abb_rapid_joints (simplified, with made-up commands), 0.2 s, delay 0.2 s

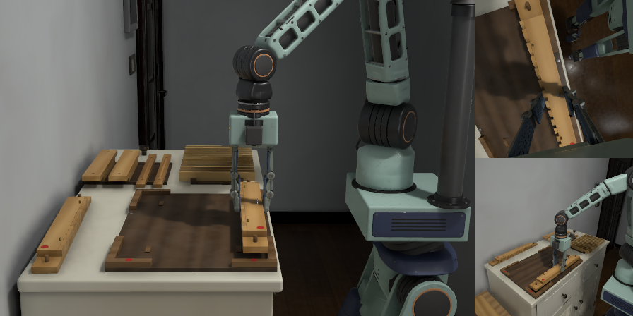R joints -52 8 -21 121 4 51 119, 348 201 52, 0 0 -100, -100 -1 0, 44. Torso joints 409. Base. Camera 397 1505 480, -1 -97 -25, -100 1 1
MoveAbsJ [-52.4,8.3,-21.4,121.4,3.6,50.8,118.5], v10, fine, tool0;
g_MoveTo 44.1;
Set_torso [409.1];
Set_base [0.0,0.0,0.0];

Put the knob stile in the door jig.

MoveAbsJ [-51.8,8.9,-21.4,121.5,4.7,49.8,117.2], v20, fine, tool0;
g_MoveTo 31.7;
Set_base [-0.2,0.0,0.0];
